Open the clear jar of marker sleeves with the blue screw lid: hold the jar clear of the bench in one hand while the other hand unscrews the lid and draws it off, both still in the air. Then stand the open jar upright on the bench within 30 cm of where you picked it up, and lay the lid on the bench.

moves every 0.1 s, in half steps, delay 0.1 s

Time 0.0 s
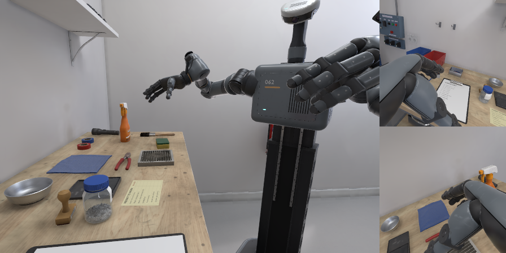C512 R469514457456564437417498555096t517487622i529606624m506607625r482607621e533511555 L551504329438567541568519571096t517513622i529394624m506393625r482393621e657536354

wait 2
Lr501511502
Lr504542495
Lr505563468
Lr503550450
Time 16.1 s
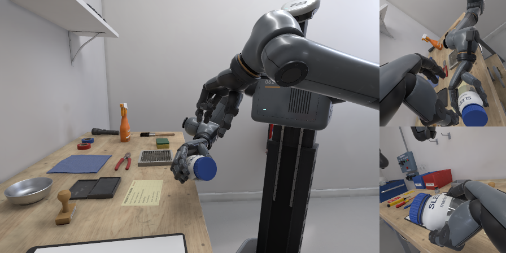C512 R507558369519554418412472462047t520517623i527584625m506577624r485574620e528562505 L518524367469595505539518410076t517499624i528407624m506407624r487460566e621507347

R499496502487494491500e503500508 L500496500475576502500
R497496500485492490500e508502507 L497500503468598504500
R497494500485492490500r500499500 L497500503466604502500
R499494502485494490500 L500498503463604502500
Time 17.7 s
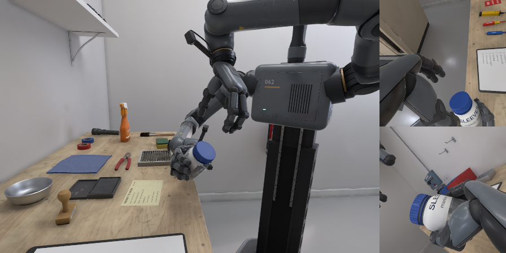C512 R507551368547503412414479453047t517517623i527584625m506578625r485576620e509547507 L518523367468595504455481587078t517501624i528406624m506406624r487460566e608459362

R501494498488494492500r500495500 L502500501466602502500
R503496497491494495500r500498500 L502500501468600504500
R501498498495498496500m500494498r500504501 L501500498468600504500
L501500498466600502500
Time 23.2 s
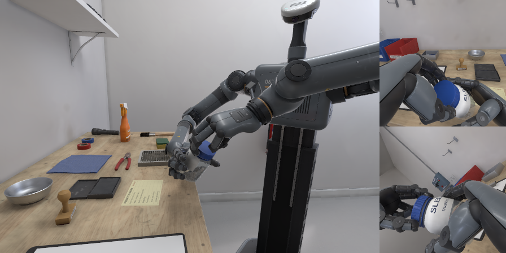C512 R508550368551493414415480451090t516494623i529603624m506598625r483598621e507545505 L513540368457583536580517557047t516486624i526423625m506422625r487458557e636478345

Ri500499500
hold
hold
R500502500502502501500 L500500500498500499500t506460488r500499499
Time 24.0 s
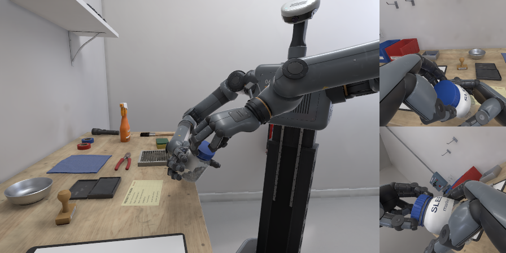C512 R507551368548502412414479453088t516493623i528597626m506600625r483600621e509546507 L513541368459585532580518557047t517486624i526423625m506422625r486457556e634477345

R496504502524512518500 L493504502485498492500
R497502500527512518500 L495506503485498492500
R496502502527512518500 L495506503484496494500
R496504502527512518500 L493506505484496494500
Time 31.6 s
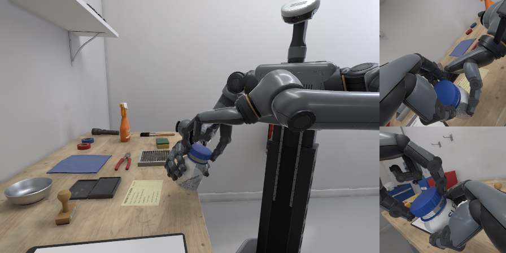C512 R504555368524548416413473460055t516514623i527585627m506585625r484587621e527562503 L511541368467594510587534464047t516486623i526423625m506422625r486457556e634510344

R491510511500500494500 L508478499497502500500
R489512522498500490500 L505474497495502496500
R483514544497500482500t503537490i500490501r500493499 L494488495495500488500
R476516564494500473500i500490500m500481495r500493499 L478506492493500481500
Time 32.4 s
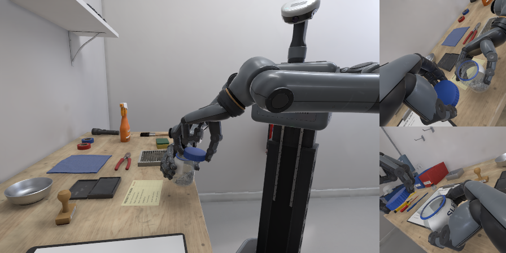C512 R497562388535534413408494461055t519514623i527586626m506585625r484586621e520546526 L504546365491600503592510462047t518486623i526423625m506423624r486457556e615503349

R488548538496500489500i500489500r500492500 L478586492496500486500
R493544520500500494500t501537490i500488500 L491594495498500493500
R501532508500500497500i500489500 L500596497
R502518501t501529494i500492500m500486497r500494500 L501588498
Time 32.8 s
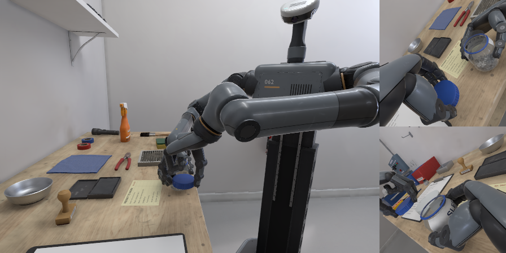C512 R495572395537530412408501461055t518514623i527586627m506585625r484587621e513535529 L500565364501600501592500461047t518486623i526423625m506423624r486457556e608511354

R502508501t500510499i500497500m500495499r500498500 L500574500499500502500
Rt501500500i500501500m500501500r500501500 L502558501t503459488
R500502500t501499500i500501501m500501500r500501500 L502538501
Rt501499500i500502501m500501500r500502500 L500520500t502469493i499517496m500515496
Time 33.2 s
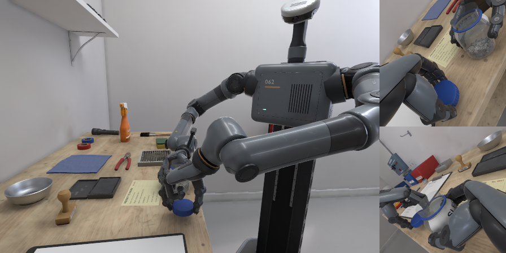C512 R495573395537529412408501461059t519511624i527588627m506587625r484588621e513536529 L500581364500600500592500461047t517486623i526423625m506422625r486457556e607517356

Rt500499500i500502501m500502500r500502500 L500508500t501489499i500506499m500505499
Rt499495500i501506500m500505500r500505500 Lt501500500i500499500m500499500
Rt499484499i501513497m500510500r499510500 L500500500t501501500i500498500
Rt499481499i501514496m500511500r499510500 Lt501501500i500498500m500498500
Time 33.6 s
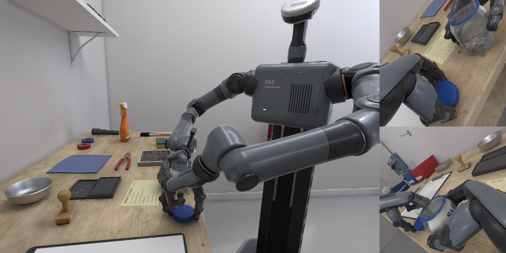C512 R495573395537529412408501461068t518507624i528593627m506591625r483592621e513536529 L500582364500600500592500462050t518488624i526422625m506421625r486457556e607518356

Rt499489500i501510497m500507500 Lt501501500i500498500m500498500
Rt499497500r500501500 Lt500505499i500495500m500495500r500501502
Rt500502500 Lt499509500i501490500m500490500r500501505
Rt500502500i500503499 Li501491500m500490500r500501505
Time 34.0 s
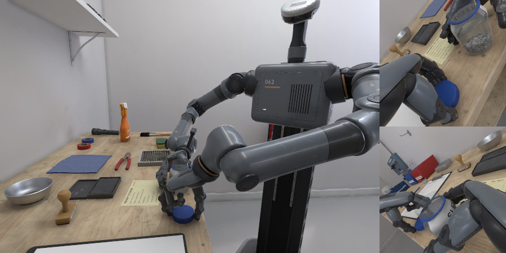C512 R495573395537529412408501461092t517493623i529603624m506599625r483600621e513536529 L500582364500600500592500462058t518492623i527417625m506417625r487458557e607518356

Lt499504500m500495500r500501505
Ri500501499 Lr500501505
Ri500498500 Lt500499500r500501505
Ri500497501 Lt500499500
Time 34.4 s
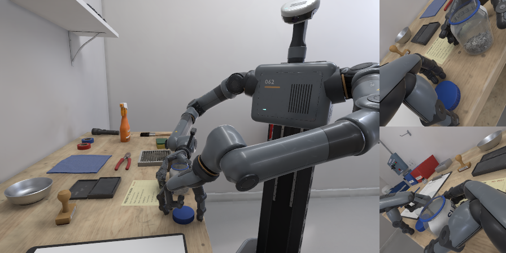C512 R495573395537529412408501461091t517495623i529605624m506599625r483599621e513536529 L500582364500600500592500462071t517497623i527410625m506410625r487459564e607518356

Ri500497501
Ri500496501
Ri500496500
hold
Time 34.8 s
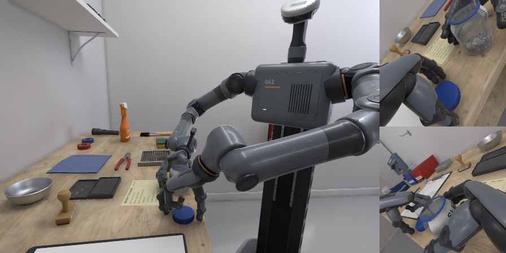C512 R495573395537529412408501461088t517495623i528599625m506599625r483599621e513536529 L500582364500600500592500462070t517497623i527410625m506410625r487460566e607518356

hold
hold
R499494507 L500490500
R494488516 L500480500
R488478529 L502460501499500502500
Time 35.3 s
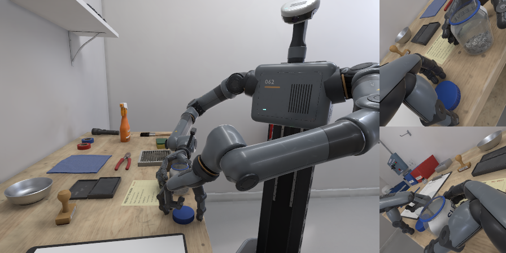C512 R495572396537529412408501461088t517495623i528599624m506599625r483599621e512533530 L500581364500600500592500462070t517497623i527410625m506410625r487460566e607517356

R480464541502500501500 L506444502498500506500
R476446548507500504500 L514428505494500513500
R478432547515500508500 L522422508491500519500
R483420541522500511500 L530418511490502526500
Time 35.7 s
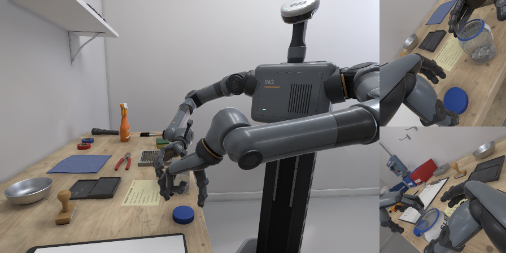C512 R490563405537534413408501461088t517495623i528599624m506599625r483599621e510516537 L502568364493600497592505462070t517497623i527410625m506410625r487460566e615510350

R485414535526500512500 L536420513488502532500
R488426526525500511500e514432523 L533430513489500530500
R493444517519500509500 L525444511492500525500
R494466510512500505500 L515464508494500516500
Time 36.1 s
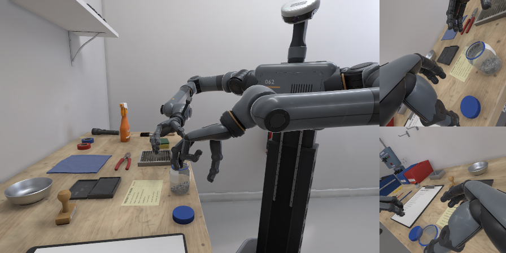C512 R488546412533553422408500461088t517495623i528599624m506599625r483599621e513501543 L509550367469594488589524460070t517497623i527410625m506410625r487460566e629503344

R493486505506500502500 L507480504498500509500
L502492501
hold
R500498500
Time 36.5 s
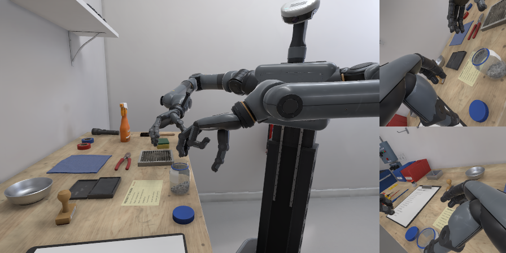C512 R488544413533556424408500461088t517495623i528599624m506599625r483599621e514500543 L510547367465593487588527460070t517497623i527410625m506410625r487460566e632502343

hold
L502500501
hold
hold
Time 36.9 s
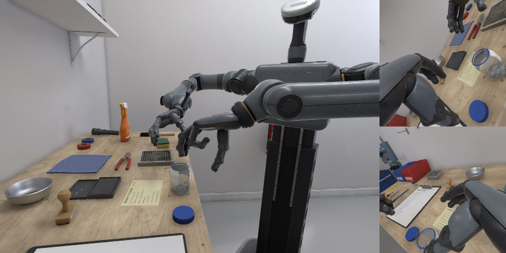C512 R488544413532556423408500461088t517495623i528599624m506599625r483599621e514500543 L510547368465593487588527460070t517497623i527410625m506410625r487460566e632502343

hold
hold
hold
hold
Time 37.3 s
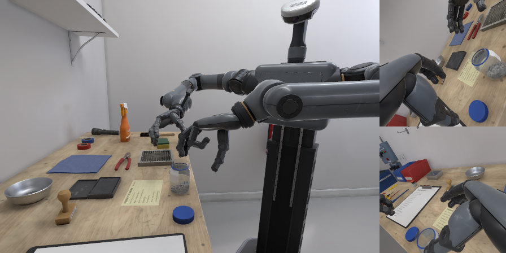C512 R488544413532556423408500461088t517495623i528599624m506599625r483599621e514500543 L510547367466593487588527460070t517497623i527410625m506410625r487460566e632502343

hold
hold
hold
hold
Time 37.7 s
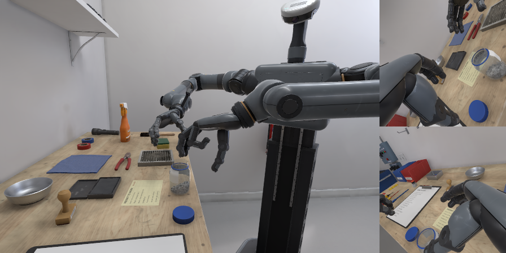C512 R488544413532556423408500461088t517495623i528599624m506599625r483599621e514500543 L510547367466593487588527460070t517497623i527410625m506410625r487460566e632502343

done
